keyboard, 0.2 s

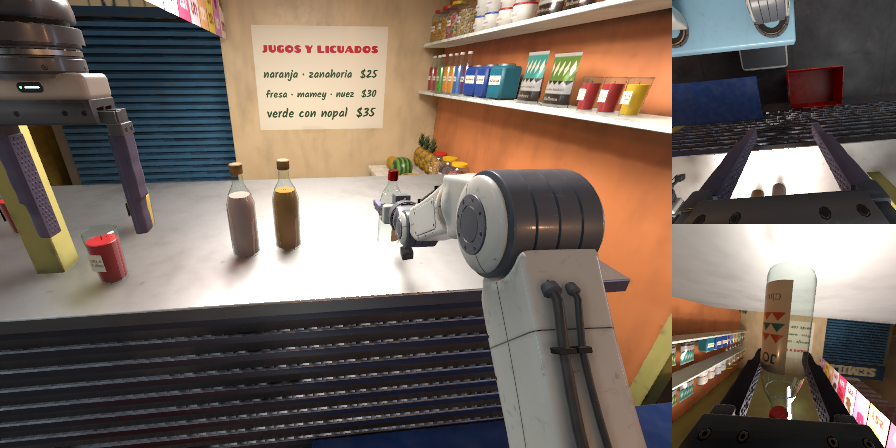R 134 292 755, -5 18 98, -100 0 -5, 53. L -246 137 298, 0 100 0, -99 0 -10, 80. Camera 416, 0 42 91, 100 0 0

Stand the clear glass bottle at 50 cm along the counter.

R> d4 f12 s3 x10
